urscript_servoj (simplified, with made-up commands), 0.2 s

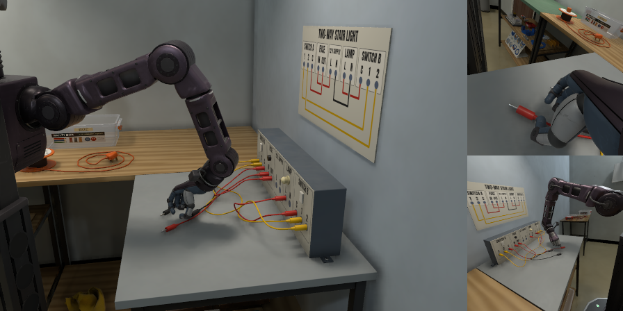R joints -1 117 -85 98 6 60 42, 87 -439 830, -30 22 -93, 58 81 0, 12, tips 14 22 91, 14 57 92, 6 36 62, -9 33 56, -18 33 50. Torso joints 601. Base. Camera -782 -731 1309, 93 15 -32, 16 -99 0
servoj([-0.0183, 2.0487, -1.4840, 1.7166, 0.1064, 1.0545, 0.7268])
rq_move(217)
set_thumb([0.014, 0.022, 0.091])
set_index([0.014, 0.057, 0.092])
set_middle([0.006, 0.036, 0.062])
set_ring([-0.009, 0.033, 0.056])
set_little([-0.018, 0.033, 0.050])
set_torso([0.601])
set_base([0.000, 0.000, 0.0000])

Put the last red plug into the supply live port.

servoj([-0.0094, 2.0013, -1.5234, 1.7226, 0.1152, 1.0041, 0.6849])
set_little([-0.017, 0.033, 0.049])
set_base([0.000, 0.000, 0.0002])
